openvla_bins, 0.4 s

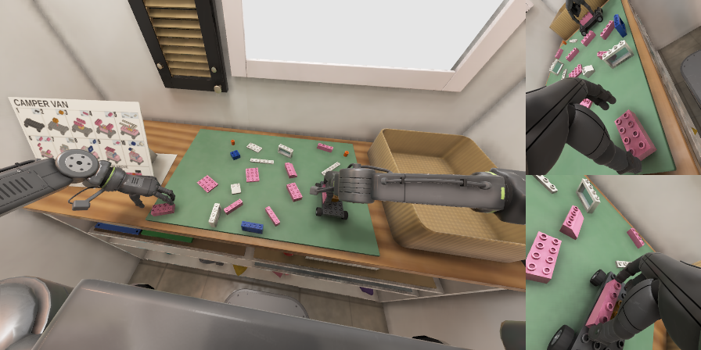R 204 56 563, 3 63 78, 16 -77 62, 40, tips 13 3 105, 13 74 105, 5 37 53, -9 36 47, -18 35 43. L -327 86 539, 0 62 78, -98 14 -11, 74, tips 13 4 104, 20 -83 105, 5 -83 105, -8 -34 56, -18 -33 50. Base. Head 8 51. Camera 539, 0 -62 -78

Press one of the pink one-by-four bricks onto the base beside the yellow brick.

128 130 130 128 128 128 80 128 128 128 128 128 128 128 128 128 128 128 128 128 128 128 128 128 128 128 128 128 235 128 128 128 128 128 128 128 128 128 128 128 128 128 128 128 128 128 128 128 128
